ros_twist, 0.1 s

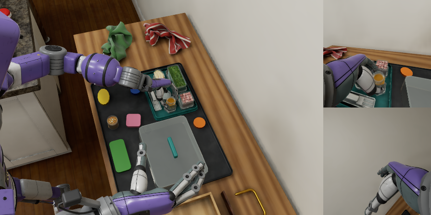R 461 -208 1378, 65 75 -13, 76 -64 7, 96, tips 15 -12 123, 21 106 124, 4 106 125, -13 107 122. L 631 190 917, 27 -44 -86, -86 -51 -1, 35, tips 15 -22 124, 24 -72 126, 6 -72 125, -10 -43 56. Base. Camera 361 -394 1897, 20 49 -85, 95 -32 4

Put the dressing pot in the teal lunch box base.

right_twist: {linear: {x: 0.000, y: 0.000, z: 0.000}, angular: {x: 0.00, y: 0.00, z: 0.00}}
right_gripper: {position: 0.096}
right_thumb: {thumb_x: 0.000, thumb_y: 0.000, thumb_z: 0.000}
right_index: {index_x: 0.000, index_y: 0.000, index_z: 0.000}
right_middle: {middle_x: 0.000, middle_y: 0.000, middle_z: 0.000}
right_ring: {ring_x: 0.000, ring_y: 0.000, ring_z: 0.000}
left_twist: {linear: {x: 0.001, y: -0.005, z: -0.054}, angular: {x: 0.00, y: 0.00, z: 0.00}}
left_gripper: {position: 0.020}
left_thumb: {thumb_x: 0.000, thumb_y: 0.000, thumb_z: 0.000}
left_index: {index_x: 0.000, index_y: 0.000, index_z: 0.000}
left_middle: {middle_x: 0.000, middle_y: 0.000, middle_z: 0.000}
left_ring: {ring_x: 0.000, ring_y: 0.000, ring_z: 0.000}
cmd_vel: {linear: {x: 0.000, y: 0.000}, angular: {z: 0.00}}
